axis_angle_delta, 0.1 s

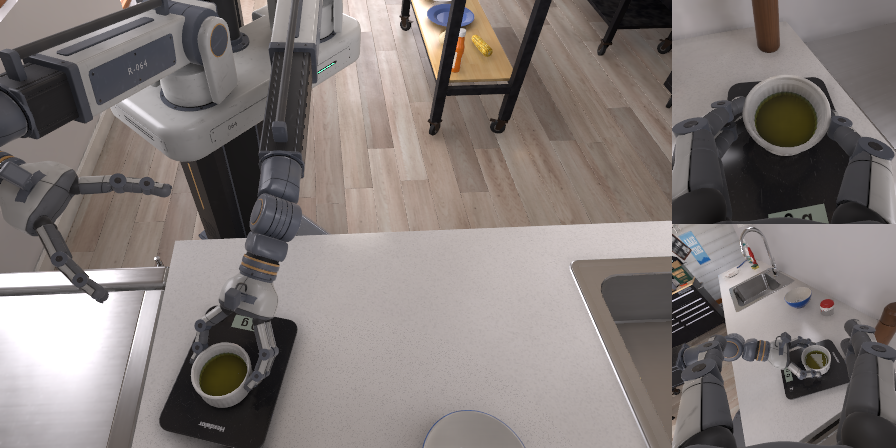R 418 -514 305, 84 39 -37, 32 -92 -24, 126, tips 0 -75 146, 12 74 147, -12 74 147. L 527 -504 61, 28 -77 -57, -94 -34 -1, 80, tips 0 52 146, 12 -46 147, -12 -45 147. Camera 847 -601 764, -43 47 -77, 74 67 0

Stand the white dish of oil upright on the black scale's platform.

right position: 0.0 0.0 0.0; rotation: -0.86 -0.52 0.00 0.1
left position: 0.0 0.0 -0.5; gripper: 6.6; thumb: 0.0 -1.8 -0.1; index: 0.0 1.6 -0.1; middle: 0.0 1.5 -0.1
